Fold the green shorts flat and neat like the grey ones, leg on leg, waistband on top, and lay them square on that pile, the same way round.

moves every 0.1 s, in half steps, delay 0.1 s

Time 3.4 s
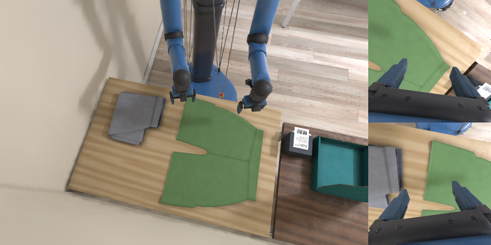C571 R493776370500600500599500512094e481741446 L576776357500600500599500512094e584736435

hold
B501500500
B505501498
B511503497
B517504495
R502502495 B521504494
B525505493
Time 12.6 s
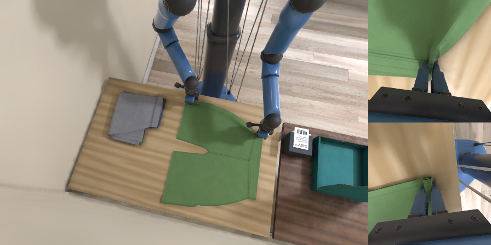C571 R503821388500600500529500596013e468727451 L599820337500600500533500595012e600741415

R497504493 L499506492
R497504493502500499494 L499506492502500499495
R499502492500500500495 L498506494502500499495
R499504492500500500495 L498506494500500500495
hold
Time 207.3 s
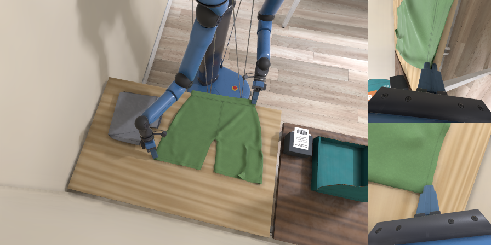C571 R455815305519581445528442424000e494772399 L596819385481550416511586549003e617780514

R539472495495478521500
R552476490496476523500
R563478490498474522500
R569480490495474521500
R571484489495476521500
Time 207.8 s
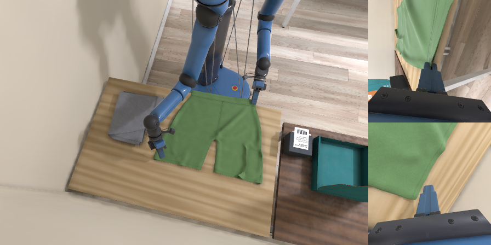C571 R467807303515583446553447434000e500775400 L596819385481550416511586549003e617780514

R571488489497480519500
R572496491499484513500
R576506492498490507500
R577512493
R548508496
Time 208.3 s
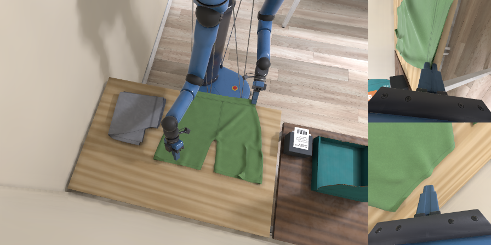C571 R487805300512583446571455446000e509777403 L596819385481550416511586549003e617780514

hold
hold
R498500501
R502498499
R516492496501498502500
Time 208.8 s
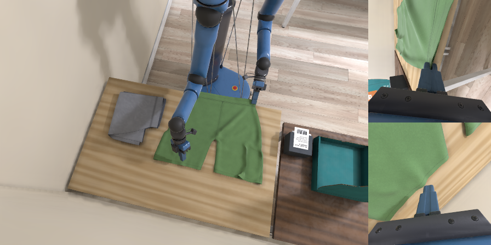C571 R493806300512583446571455446000e512778404 L596819385481550416511586549003e617780514

R529486493501496502514
R545478489500494504507
R559472485500492504509
R571468483500490504500
R579466482500488506513
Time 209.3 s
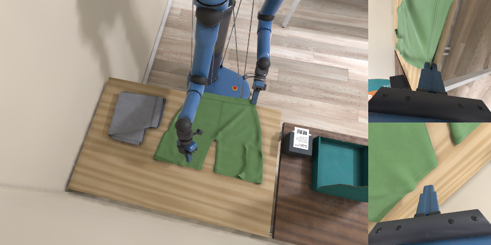C571 R503802297512584446575457449000e514778402 L596819385481550416511586549003e617780514

R583466480500488506500
R587470481500488506508
R588474485500486506500
R589478486500486506504
R589484486500488506500
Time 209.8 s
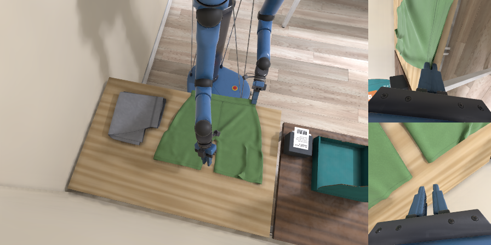C571 R526793292513585448583462459017e521775396 L596819385481550416511586549003e617780514

R592490488500488506505
R593494489500488504500
R593494491501490502504
R594496493503490501500
R594496493501490502505
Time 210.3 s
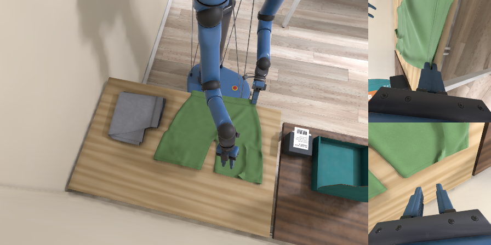C571 R551791289514586450589467468030e530772390 L596819385481550416511586549003e617780514

R592496494501490502500
R591496496503490501503
R581496498502490499500
R571498500500492500500
R556500500501494502500
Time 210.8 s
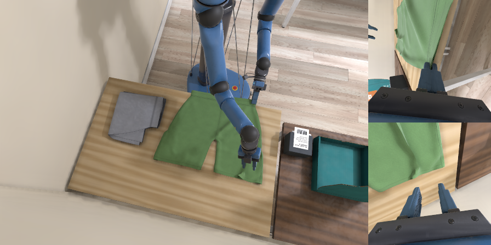C571 R576790287517587453592469476038e540767385 L596819385481550416511586549003e617780514

R540498499
R522498500500498500500
R507498502499498498505
hold
hold
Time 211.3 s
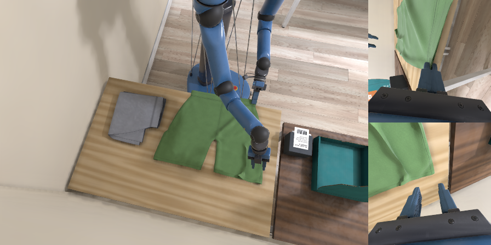C571 R586790287518587454593469479038e544765383 L596819385481550416511586549003e617780514

hold
hold
R500500500500500500497
hold
hold
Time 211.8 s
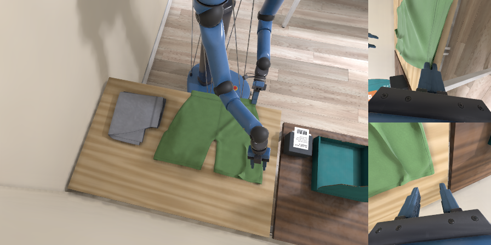C571 R586790287519587454593469479043e544765383 L596819385481550416511586549003e617780514

R494508500500500504500
R487516501500500506506
R483526500501500508500
R477532501500500511512
R473540502500502515500
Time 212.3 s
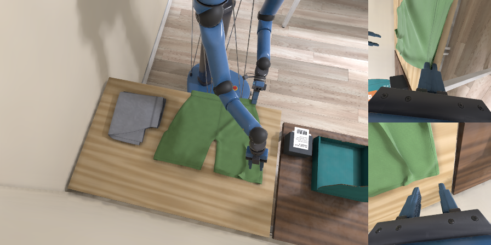C571 R583794287514588454594474479043e544765384 L596819385481550416511586549003e617780514

R470546501498502518508
R470548501499500520500
R473548502499500520500
R475550501500502517500
R477550501501502514500
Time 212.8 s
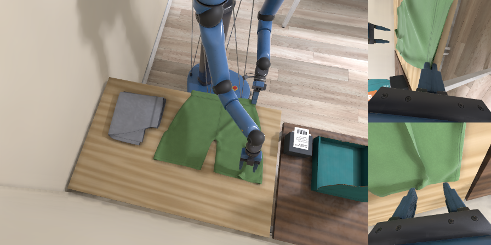C571 R575807287498589454597490478058e543767386 L596819385481550416511586549003e617780514

R483544500501500513500
R489538500501500513500
R494530500
R498522501499500503506
R500512500
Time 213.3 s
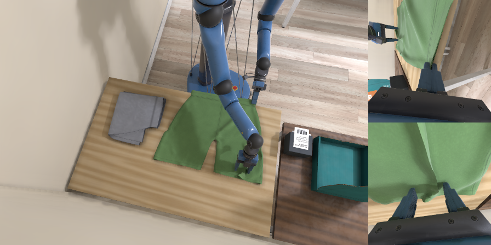C571 R571818287489588454597500477058e544767386 L596819385481550416511586549003e617780514

hold
hold
hold
hold
R500502500502500499506
hold
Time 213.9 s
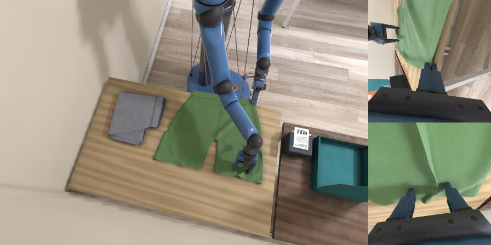C571 R571819287489588454597500477064e544767386 L596819385481550416511586549003e617780514

R502502499500500500506
R506502500
R508502499500500500506
R508502499
R507502497500500500507
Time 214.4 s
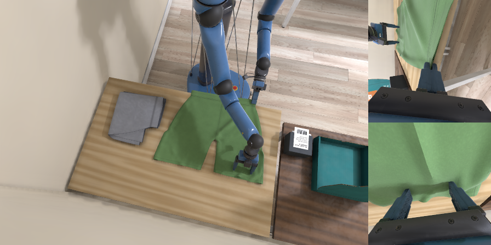C571 R572819287489588454597500477081e544767386 L596819386481550416511586549003e617780514

R507502497
R508502499500500500505
R510502498
R509502496
R507502497
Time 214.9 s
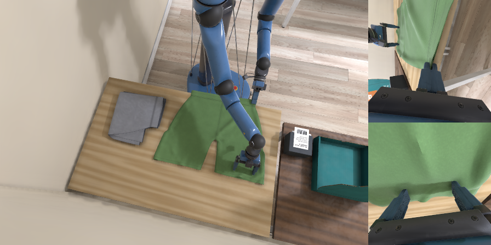C571 R574819287489588454597500477093e545766385 L596819386481550416511586549003e617780514

R508502499
hold
hold
hold
R502488499499500496497
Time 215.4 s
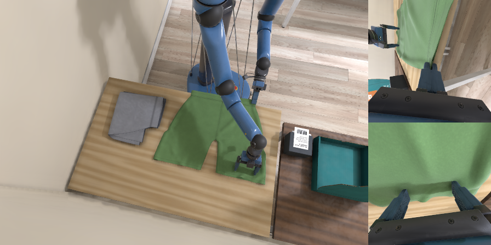C571 R576819286489588454597500477093e546765385 L596819386481550416511586549003e617780514

R507472497497500493490
R517460495496500489500
R528454493492500486476
R547460488491500482500
R562468484492500480486
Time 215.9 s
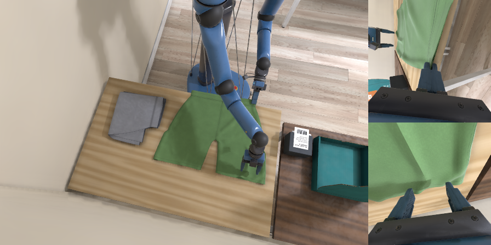C571 R581810285498586450597490478065e546766385 L596819385481550416511586549003e617780514

R568476482492500480500
R564482483493500483495
R551488487496500489500
R535492491497500493500
R517496495498500494500
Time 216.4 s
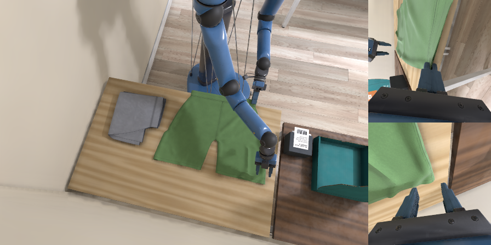C571 R597805280510583445594474478050e551762382 L596819385481550416511586549003e617780514

R506498500
R500498500
hold
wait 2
R503506497498500505503
R504512494497502508493
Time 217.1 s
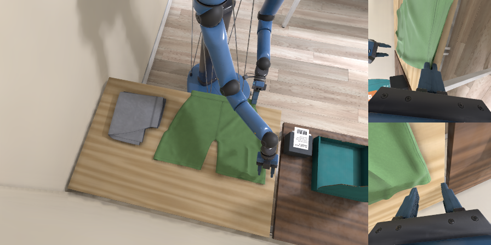C571 R598805280512582444594472479050e551761382 L596819385481550416511586549003e617780514

R506520489494502513500
R509526486492502518483
R509530484490502523500
R507530484490502523485
R507528491492502518500
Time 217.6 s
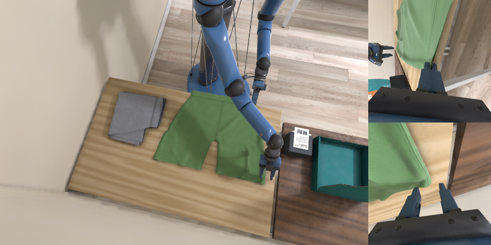C571 R600811277499580439596485478036e557756379 L596819385481550416511586549003e617780514

R502526495495502510500
R499524498
R497518499498500501500
R497510499
hold
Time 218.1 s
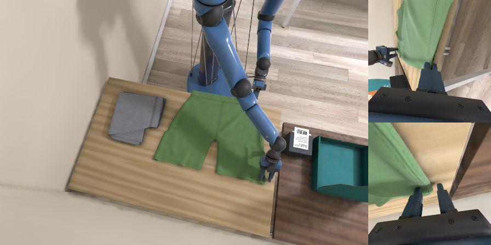C571 R601818275491576436597493478034e562749375 L596819385481550416511586549003e617780514

R500502500
R500502500502500499495
hold
hold
R500502500500500500505
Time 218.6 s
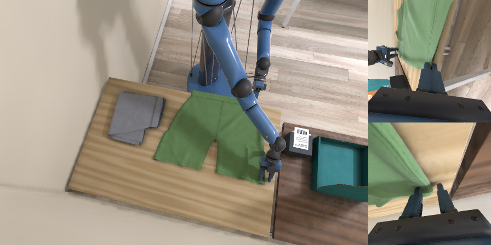C571 R601818275491576436597493478033e563749375 L596819385481550416511586549003e617780514

R500502500500500500495
hold
R497502499500500500490
hold
R498502501499500498495
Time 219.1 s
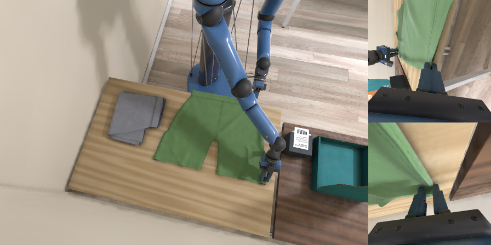C571 R600818275490576436597494478019e563749375 L596819386481550416511586549003e617780514

R498502501
R498502501500500500496
R496502501
R496502501502500499497
hold
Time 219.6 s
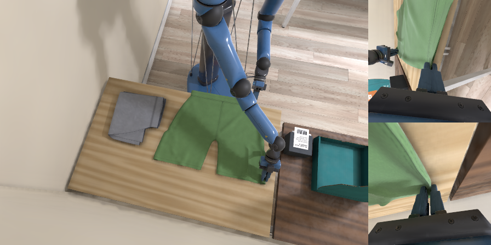C571 R600818275491576436597493478006e562750375 L596819385481550416511586549003e617780514

R496504500500500500497
hold
R496504501501500502504
hold
hold
hold
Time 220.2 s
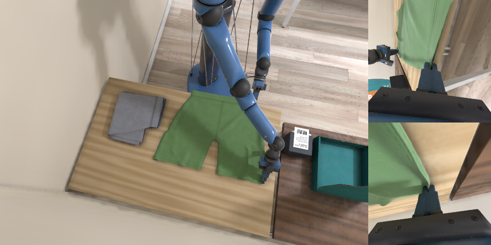C571 R599818275491576436597493478002e561751376 L596819386481550416511586549003e617780514

hold
hold
hold
R498502501500500500495
hold
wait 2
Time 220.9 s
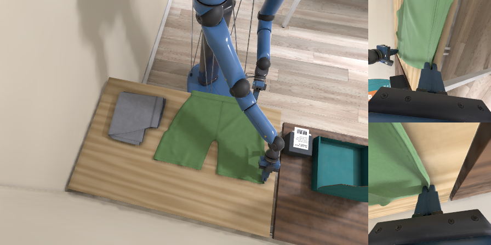C571 R599818275491576436597493478003e561751376 L596819385481550416511586549003e617780514

hold
hold
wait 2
R498500501 L500496500500504496500
R496496501 L500494500498506490500
R496488500501500497500 L497492499498510484500
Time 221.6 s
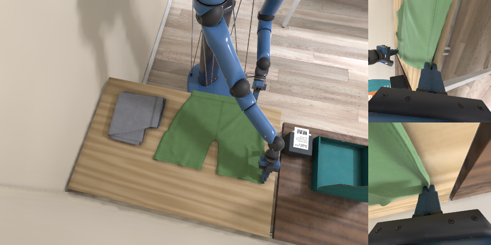C571 R599818275491576436597493478002e561751376 L596819386480551416513586549003e617780514

R496482500 L496488501496512480500
R493476503499500498500 L496486501497514475500
R488470503 L496486501495516472500
R486468503499500498500 L496484500495518472500
R486468503 L494482500495518472500
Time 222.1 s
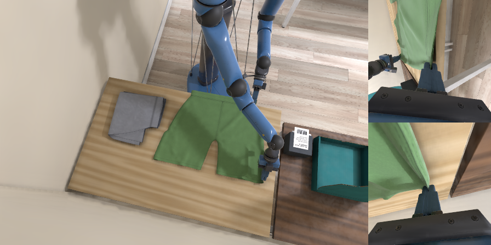C571 R597813276492576436597491478002e558756379 L595816385481552417536583543003e617780514

R484468504499500498500 L494484500495518472500
R484464502 L494484500495518472500
R483462505499500498500 L494484500496518474500
R481458505 L494484502496518474500
R476456505500498500500 L492484501497518471500
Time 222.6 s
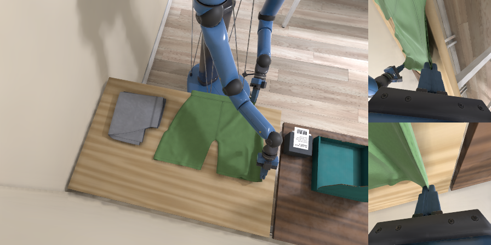C571 R593804277494576435597489478002e554760382 L594812385481553418563571531003e618780513

R474452504 L490484502496520469500
R472452507 L490484502495520472500
R473452508499498498500 L492484501496518474500
R472452507 L492486501495518472500
R470456505 L490486502495518472500
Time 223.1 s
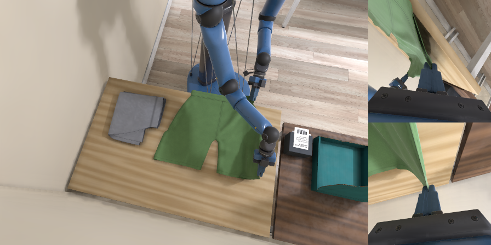C571 R586791279496576435597489480002e550764384 L592808386481555419585551515003e618781511

R471460507500498500500 L490484502496520474500
R471460507 L490486502496520474500
R471460507499496498500 L490486502494520474500
R471460507499496498500 L490486502495522476500
R469462508499496498500 L490488502494522474500
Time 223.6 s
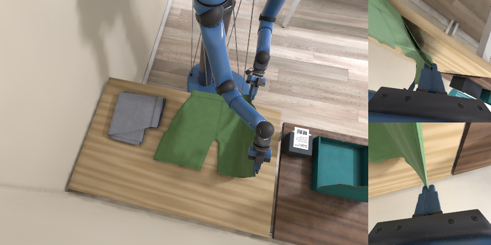C571 R578779280498576435598488482002e546765385 L589804386481556420596528496003e619781510

R469464508 L490488502494522474500
R472468507500496500500 L490488502496520478500
R476474505 L492490501496516480500
R483480505500498500500 L494492502496512484500
R486484503499498498500 L496494501497508488500
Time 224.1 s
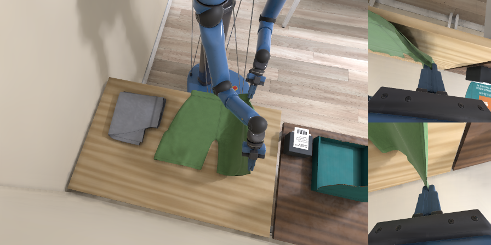C571 R570770283501576435598487486002e543766384 L586801386478557421597505477003e619781509

L496496501500506494500
R498498501 L498498501
L501500502500500500500
hold
hold
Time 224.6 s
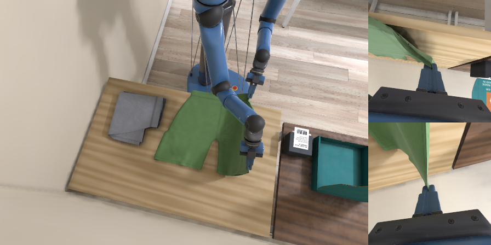C571 R568768283502576435598486486002e542766384 L585800386477557421596500472003e619781508

hold
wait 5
B497497498
B491491494
R496498501 B483485490
B476479486
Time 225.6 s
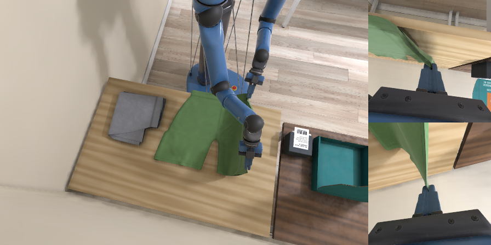C571 R565769283501576435598487486002e539766385 L583800386476557422596500472003e617781508

B471474482
B468470479
B465469478
B463468478
B464468478
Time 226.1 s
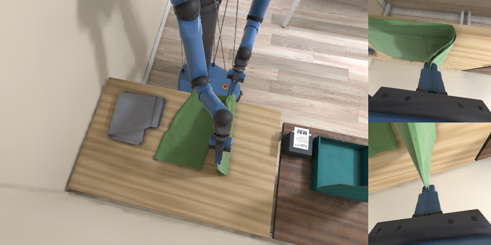C571 R530768290497576435597486479002e511766393 L555800392471557423594500465003e598781511

B466469478
B469472480
B474476484
B480482487
B486488491
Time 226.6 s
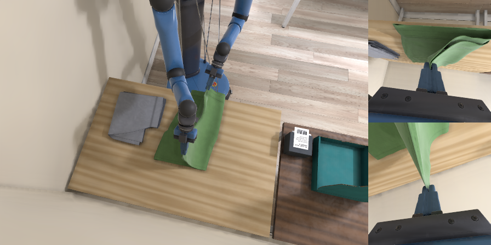C571 R492768301492576435595486472002e482766404 L525800400466557426591499458003e578781515

B493494496
hold
hold
hold
hold
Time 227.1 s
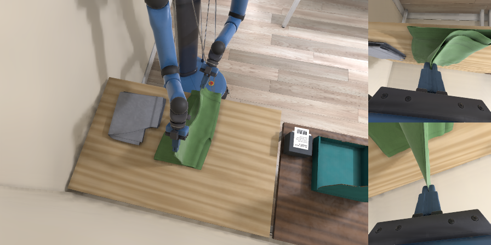C571 R485768303491576435594486470002e476766407 L520800402464557426590500456003e573781516

hold
hold
hold
hold
hold
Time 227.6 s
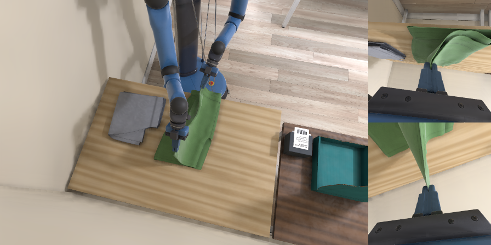C571 R485768303491576435594486470002e476766407 L519800402464557426590500456003e573781516

hold
hold
hold
hold
hold
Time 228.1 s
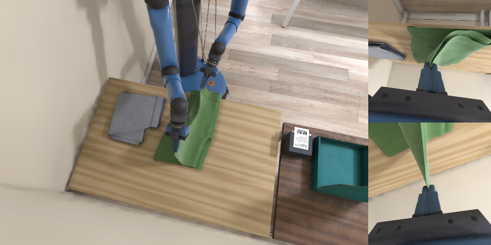C571 R485768303491576435594486470002e476766407 L519800402464557426590500456003e573781516

hold
R508494499 L504496499
R518486497500498500500 L510494498500498500500
R529480493501496502500 L514492497500496500500
R537478490501494502500 L518490497500496500500
R549478487500494500500 L524488495500496500500
